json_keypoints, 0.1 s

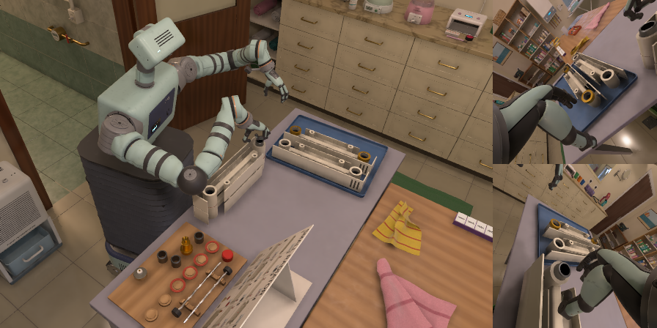R 484 56 991, 1 0 -100, 81 58 1, 27, tips 13 12 91, 13 66 91, 5 37 62. L 464 327 1013, 0 0 -100, -98 18 0, 66, tips 13 0 104, 18 -79 105, 3 -78 106. Base. Camera 821 -1034 1968, -23 68 -69, 93 36 4
{"right": {"points": [482.7, 55.8, 1110.6, 464.7, 42.1, 990.5, 502.5, 69.3, 990.7], "thumb": [13.0, 12.2, 90.9], "index": [13.3, 66.0, 91.4], "middle": [5.1, 36.7, 62.3]}, "left": {"points": [464.3, 327.6, 1132.9, 422.0, 335.0, 1012.9, 506.5, 319.6, 1012.9], "thumb": [13.1, -0.1, 104.4], "index": [17.6, -78.7, 105.4], "middle": [3.4, -78.5, 105.6]}, "base": [0.0, 0.0, 0.000]}

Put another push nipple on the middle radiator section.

{"right": {"points": [470.8, 4.1, 1108.2, 452.3, -10.9, 988.2, 490.4, 18.3, 988.3], "thumb": [13.0, 11.0, 90.8], "index": [13.3, 67.2, 91.4], "middle": [5.1, 36.8, 61.9]}, "left": {"points": [464.1, 325.1, 1133.7, 421.8, 332.8, 1013.8, 506.2, 317.5, 1013.7], "thumb": [13.0, -0.2, 104.3], "index": [17.6, -78.6, 105.4], "middle": [3.4, -79.0, 105.6]}, "base": [0.0, 0.1, 0.001]}
